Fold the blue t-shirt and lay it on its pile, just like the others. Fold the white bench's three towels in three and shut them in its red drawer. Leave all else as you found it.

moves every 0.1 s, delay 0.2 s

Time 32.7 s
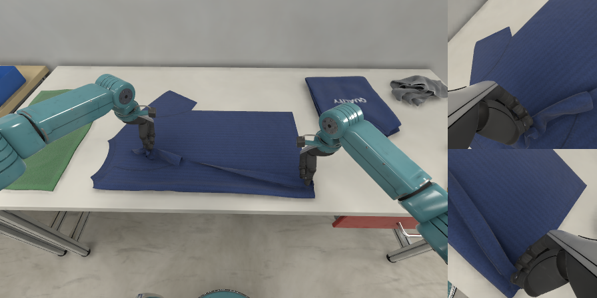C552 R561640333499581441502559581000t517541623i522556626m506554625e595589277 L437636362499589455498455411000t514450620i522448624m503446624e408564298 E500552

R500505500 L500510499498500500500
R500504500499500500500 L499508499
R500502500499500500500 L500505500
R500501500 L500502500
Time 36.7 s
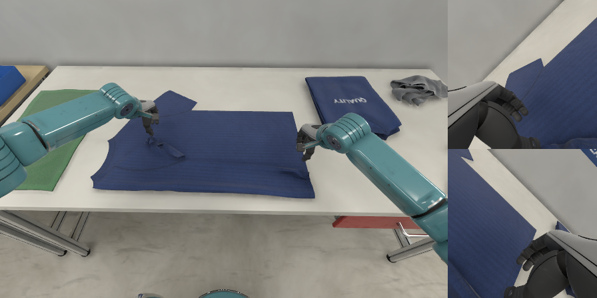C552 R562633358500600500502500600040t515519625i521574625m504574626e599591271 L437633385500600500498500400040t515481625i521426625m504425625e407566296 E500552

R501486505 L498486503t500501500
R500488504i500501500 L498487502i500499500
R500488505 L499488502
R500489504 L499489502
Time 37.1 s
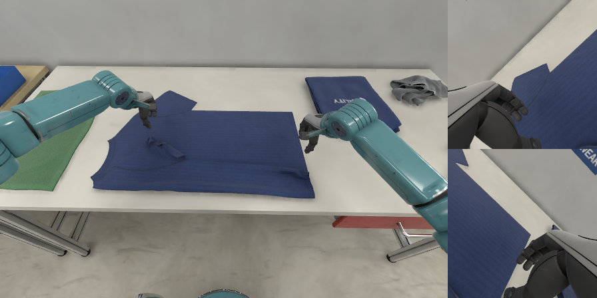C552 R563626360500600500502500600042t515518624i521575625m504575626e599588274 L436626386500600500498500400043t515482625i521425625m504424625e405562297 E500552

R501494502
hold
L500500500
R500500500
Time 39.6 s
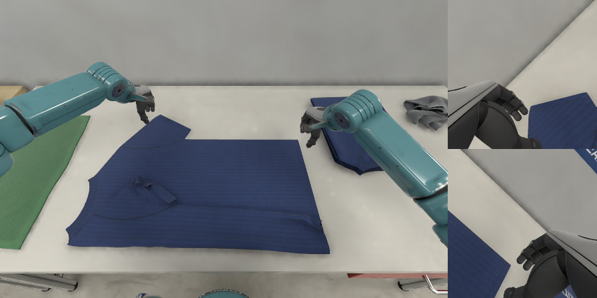C552 R563622362500600500502500600043t515518625i521576625m504576626e599587276 L436623387500600500498500400043t515482625i521424625m504424625e405560298 E500552

R500526501e492534499 L499526501e504546497
R500524500e493532499 L500524500e504544497
R500519499e494530500 L500518500e503540497
R500510500e494524501 L500510500501500500500e504533498
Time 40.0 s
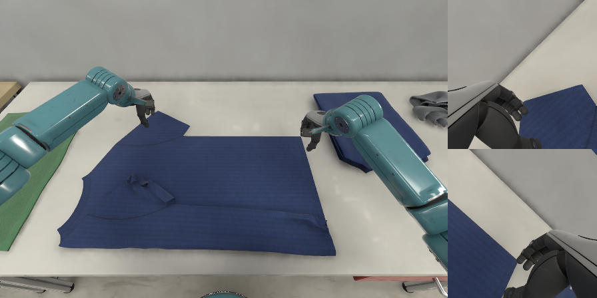C552 R563624359500600500502500600043t515518625i521576625m504576626e596590272 L436624384501600499498499400043t515482625i521424625m504424625e406569293 E500552

R500503500e494513501 L500502500e505519498
hold
hold
R500501500
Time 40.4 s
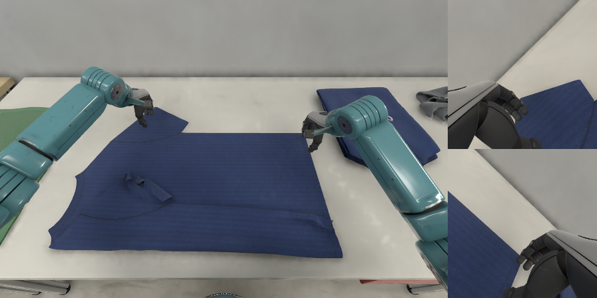C552 R563622357500600500502500600043t515518625i521576625m504576626e594594270 L436622382501600500498500400043t515482625i521424625m504424625e408577290 E500552

hold
L500501500 E500504
E500515
E500524
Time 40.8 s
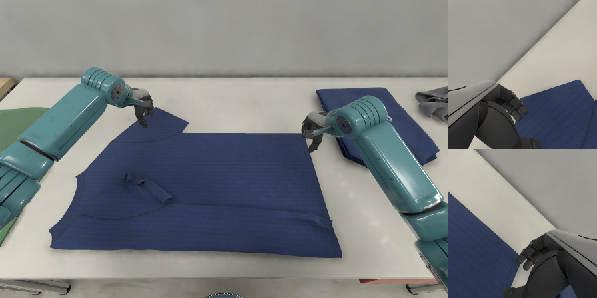C552 R563622357500600500502500600043t515518625i521576625m504576626e594594270 L436622382501600500498500400043t515482625i521424625m504424625e408577290 E500552

E500523
hold
hold
hold
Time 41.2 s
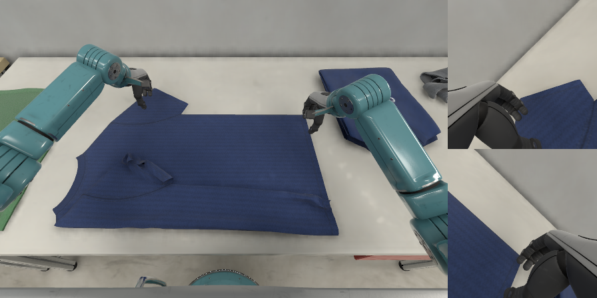C557 R563621358500600500502500600043t515518625i521576625m504576626e594593271 L436621383501600500498500400043t515482625i521424625m504424625e408576291 E500557

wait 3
R499500503 L500500504
R498501506t500501500i500499500 L500500507t500499500i500501500m500501500
R498501509 L501501511
R497502510t500502500i500498500m500498500 L501502514500499501500t500498500i500502500m500502500
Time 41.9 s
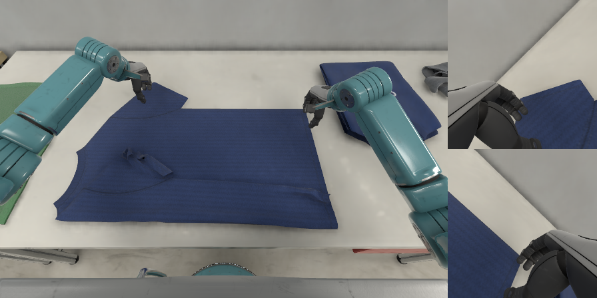C557 R562620359500600500502500600043t515518625i521576625m504576626e593593272 L436621385501600500498500400043t515482625i521424625m504424625e410575293 E500557

R496503512500499500500t500504499i500497499m500497499 L501503516t500495500i500502500
R496505514t500502500i500497500 L501505517t500498500i500502500m500502500
R497506513500499500500t500504500 L501506517t500496499i500503499
R498507511t500501500m500499500 L501507516501499500500t500493498i500505499m500504499
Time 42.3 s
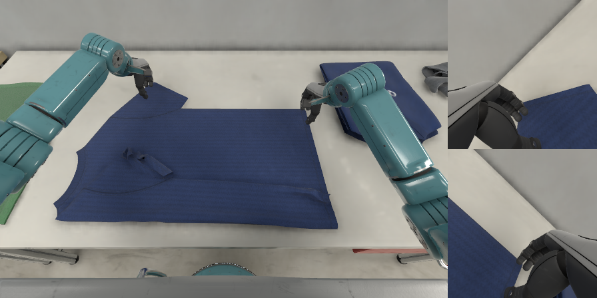C557 R561621363500600500502500600039t515520624i521574625m504574626e591592275 L436621390500600499499499400040t515480625i521426625m504426625e414572296 E500557

R499509509t500503500i500498500m500498500 L501509513t499500500i500501500m500501500
R499511506t500499500i499500500m500499500 L500511509
R499512504 L500512506t500504501
R500512502i500501500 L500512504
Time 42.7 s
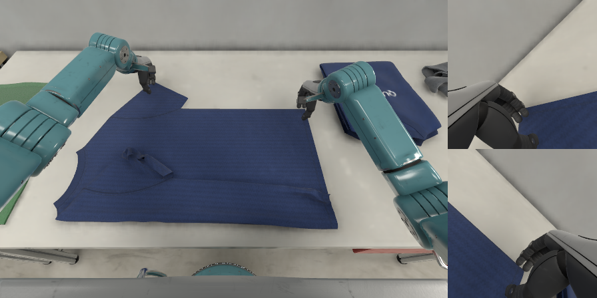C557 R560625368500600500501500600033t515523624i521571625m504572625e587591278 L436625397500600500500500400032t515476624i521429625m504428625e425567302 E500557

R501511501 L500510502
R500508501 L500508500
R500504501
L500504500
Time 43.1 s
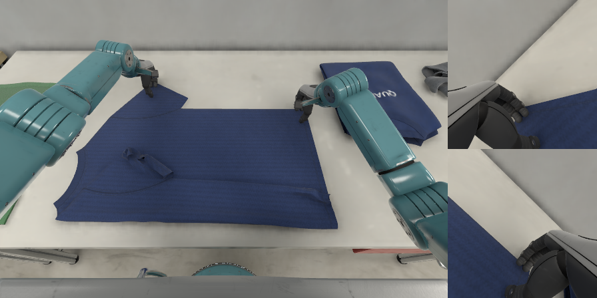C557 R560629369500600500501500600035t515522624i521572625m504572625e587592278 L436629398500600500500500400035t515478624i521428625m504428625e429565304 E500557

Rm500501501
hold
Rt500503500i500498500m500499500 Lt500498500i500501500m500502500
R500503499t500504500 L499504499t500496500m500501500
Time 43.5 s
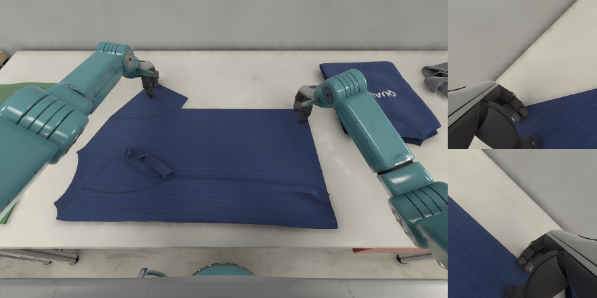C557 R560630370500600500501500600035t515521624i521572625m504571625e586592279 L436630398500600500500500400036t515479624i521429625m504428625e431565305 E500557

R500503498t501508499i500495499m500498499 L499504498t501492499i500504500m500502500
R500503497t501511498i500493499m500497499 L499504497t501488498i500506499m500503499
Rt501510498m500497500 L500504497t501489498i500506499
R500503498i500496499m500497500 L500504497i500505499m500504499
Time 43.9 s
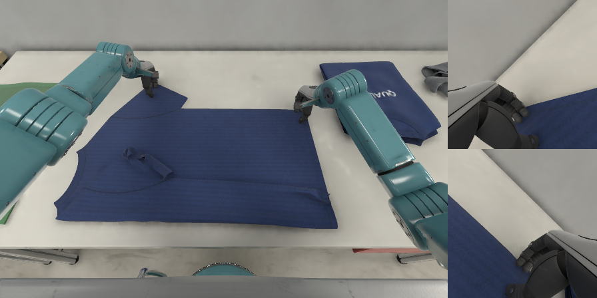C557 R560630369500600500501500600026t515527624i521567625m504569624e587592278 L436630398500600501500501400027t515473624i521432625m504430625e429566304 E500557

Rt500505499i500497499m500497500 L499503497t500495499
R500502497m500497500 L499503497t500496499i500503500m500503500
Rt500503500i500498500 L499503497
R501502498t500503500i500498500 L499503497t500497500i500502500
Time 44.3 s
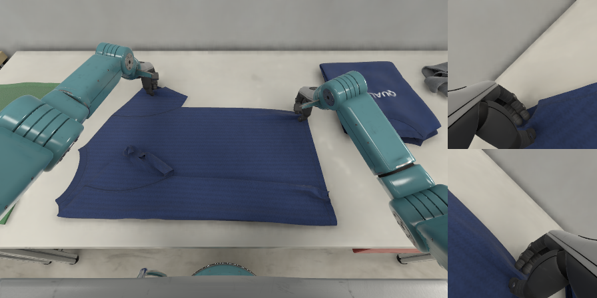C557 R560630368500600500501500600015t516534622i521563624m504565624e587593277 L436630397500600501500501400015t516466622i521437624m504434624e427568302 E500557

R501502497i500498500m500499500 L499503497t500497500i500502500m500502500
R500502497t500503500i500497500m500498500 L499503497i500502500m500502500
R500502497 L499503496t500497499i500503499m500503500
Rt500502500i500497500m500498500
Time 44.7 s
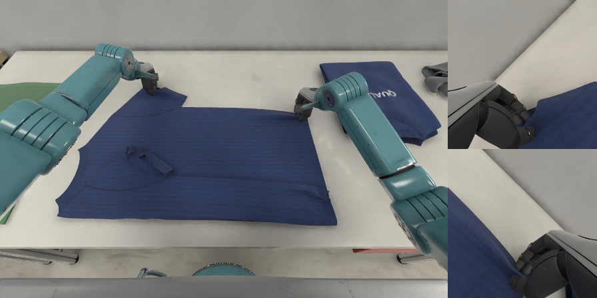C557 R560630367500600500501500600010t516537622i521561624m504563624e587593276 L436630396500600501500501400010t516463622i521439624m504437624e425569302 E500557

R500502497t500502499i500497499m500498500 L500503497i500502500m500502500
R500502497i500497499m500498500 L500502497
Ri500497499m500498500 L500502497t500499500
Rt500501500 Lt500498500i500501500m500501500
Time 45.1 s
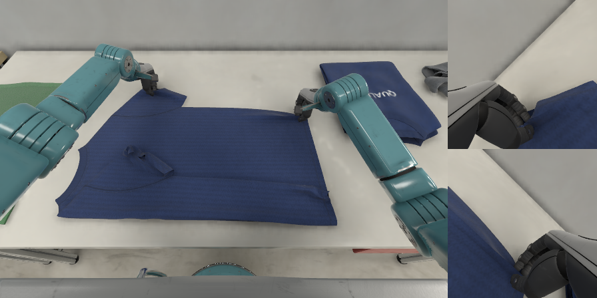C557 R560630366500600500501500600006t516539622i521559624m504561624e588593276 L436630396500600501500501400006t516461622i521441623m504439624e424570301 E500557

R501502499 L499503498i500502500
Lm500501500
Rm500499500 Lt500498500m500501500
Rt500501500 Li500502500m500502500
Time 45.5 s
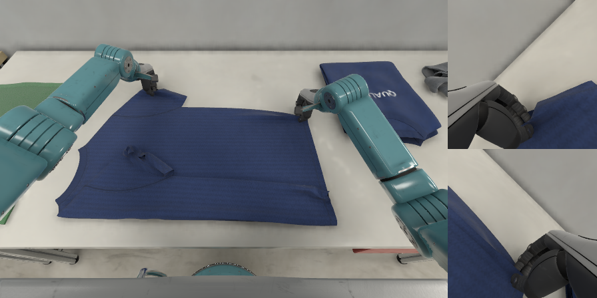C557 R560630366500600500501500600004t516540622i521558623m504560624e588593275 L436630395500600501500501400004t516460622i521443624m504440624e423571300 E500557

hold
Lt500498499m500502500
Rt500502500i500498500 Lt500497499i499502499
hold
Lm500501500
R500502499i499497499m500498500
Rt500502499
hold
Rt500503499
hold
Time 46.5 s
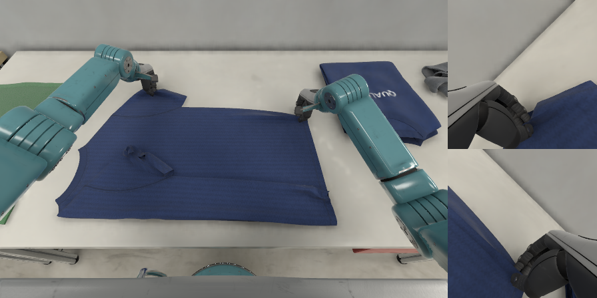C557 R560630366500600500501500600003t516540622i521557624m504558624e588593275 L436630395500600501500501400001t516459622i520443624m504443624e423571300 E500557

R500501500 L499501499
R500500500 L499499498
R500498499 L499496498
R500496499 L500493497
R500494499 L500489497
R500492499 L500487495
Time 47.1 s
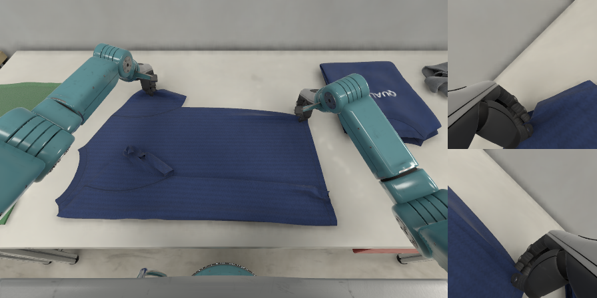C557 R560629366500600500501500600002t516540622i520557624m504558624e588593275 L436629394500600500500500400001t516459622i520443624m504443624e421571299 E500557

R500491498 L500485494
R500491497 L500484493
R500492496501500500500 L500482492501500500500
R500493496502500500500 L500482491502500500500
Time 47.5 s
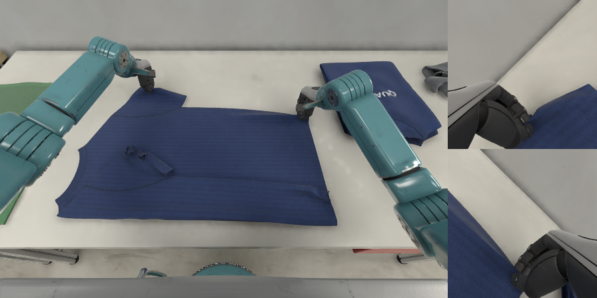C557 R560627365500600500501500600002t516541622i520557624m504558624e589593275 L436624392500600500500500400001t516459622i520443624m504443624e418572298 E500557

R501494495502500500500 L500484491502500500500
R501495495502500500500 L500486491502500500500
R500496495 L500488492
R500496496501500500500 L500490492501500500500
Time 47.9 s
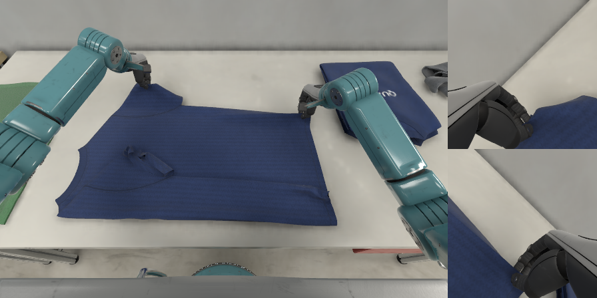C557 R560623363500600503501497600002t516541622i520557624m504558624e591593273 L436616388500600503500503400001t516459622i520443624m504443624e411573294 E500557

R500497497501500500500 L500492494
R500499497501500500500 L500494496501500499500
L500496497
L500499498500500500500
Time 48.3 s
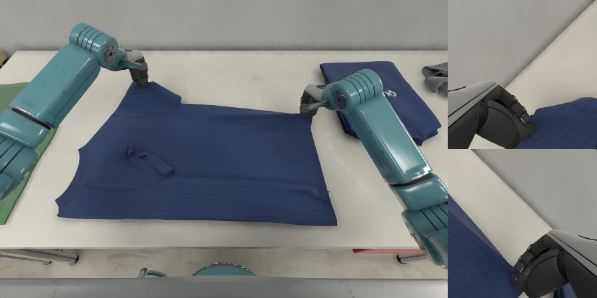C557 R560622362500600504501496600002t516541622i520557624m504558624e592594272 L436612386500600505500505400001t516459622i520443624m504443624e408574292 E500557

hold
R500500500
hold
hold
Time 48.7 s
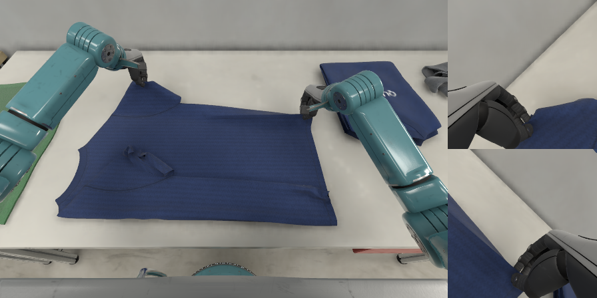C557 R560622361500600505501495600002t516541622i520557624m504558624e592594272 L436611385500600505500505400001t516459622i520443624m504443624e407574292 E500557

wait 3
R500499499 L500497499
R500499499501500500500 L500494497
R500499498 L499493495501500500500e492497498
R500498498 L500493495
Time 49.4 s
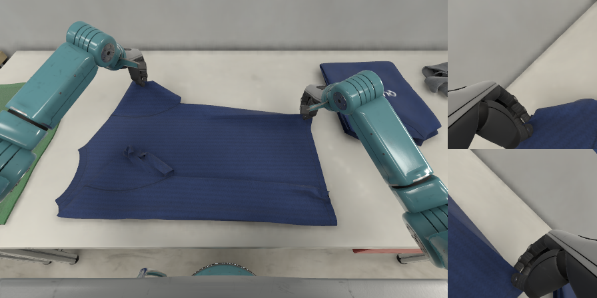C557 R560621361500600505501495600002t516541622i520557624m504558624e592594272 L436610385500600505500505400001t516459622i520443624m504443624e407574292 E500557

R500498498501500500500 L500493495
R500498498 L500492494
R501498497501500500500 L500492493
R500498497 L500491492501500500500
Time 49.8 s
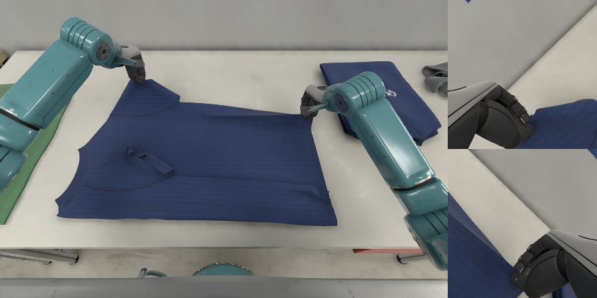C557 R560621360500600506501494600002t516541622i520557624m504558624e592594270 L436607382500600506500506400001t516459622i520443624m504443624e404573290 E500557

R500498496501500500500 L500491491
R500498496 L500490490
R500498496501500500500 L500490489500500500500
R500498496502500500500 L499490488501500500500
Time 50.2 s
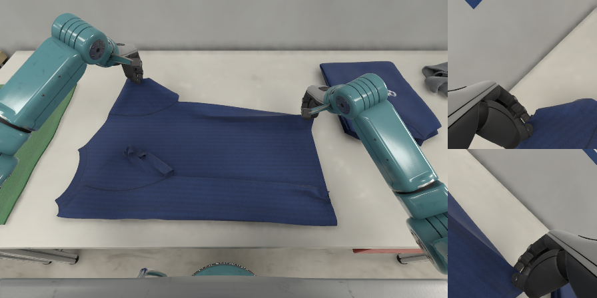C557 R560620359500600508501492600002t516541622i520557624m504558624e593594269 L436603379500600507500507400001t516459622i520443624m504443624e402573289 E500557

R500498495 L500490486
R500498494502500500500 L500491484501500500500
R500498494502500500500 L500492482501500500500
R500499494503500500500 L499492481501500500500
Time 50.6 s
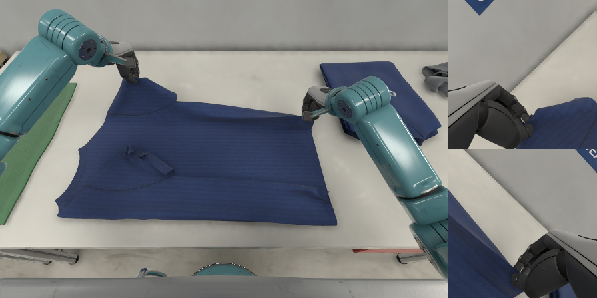C557 R560619357500599510501490599002t516541622i520557624m504558624e594595267 L436599372500600509500509400001t516458622i520443624m504443624e397573286 E500557

R500499493503500500500 L500492479501500500500
R500498493503500500500 L500493476501500500500
R500499492503500500500 L500494474502500500500
R500499492504500500500 L500495473
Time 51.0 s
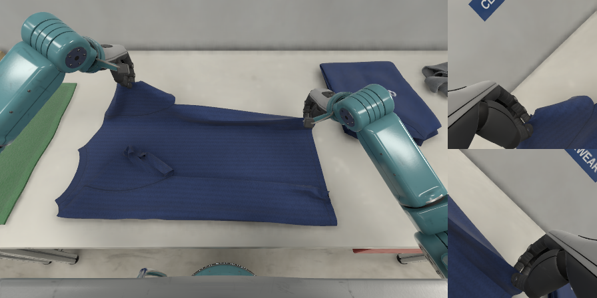C557 R560618354500599514501486599002t516541622i520557624m504558624e595596264 L436596365500599511500511401001t516458622i520443624m504443624e393574282 E500557

R500499492504500500500 L500496473501500500500
R500499492504500500500 L500498473502500500500
R500501492503500500500 L500501473502500500500
R500502492503500500500 L500505473502500500500
